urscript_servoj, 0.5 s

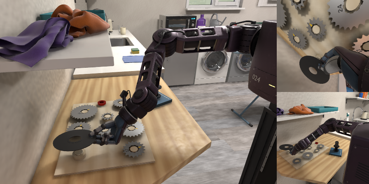R joints 89 20 -120 86 -151 47 97, 659 -35 955, 99 16 -5, -5 -1 -100, 0, tips 14 35 103, 19 44 105, 5 43 103, -9 36 47, -18 35 42. Torso joints 703. Base. Camera 599 447 1335, -16 -88 -44, -98 18 0
servoj([1.5568, 0.3415, -2.0994, 1.4966, -2.6271, 0.8164, 1.6878])
rq_move(255)
set_thumb([0.014, 0.035, 0.103])
set_index([0.019, 0.044, 0.105])
set_middle([0.005, 0.043, 0.103])
set_ring([-0.009, 0.036, 0.047])
set_little([-0.018, 0.035, 0.042])
set_torso([0.703])
set_base([0.000, 0.000, 0.0000])

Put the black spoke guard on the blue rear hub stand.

servoj([1.5870, 0.3515, -2.0900, 1.5208, -2.5934, 0.8283, 1.6645])
set_thumb([0.018, 0.071, 0.078])
set_index([0.016, 0.026, 0.094])
set_middle([0.004, 0.028, 0.095])
set_ring([-0.009, 0.036, 0.046])
set_base([0.000, 0.000, -0.0001])
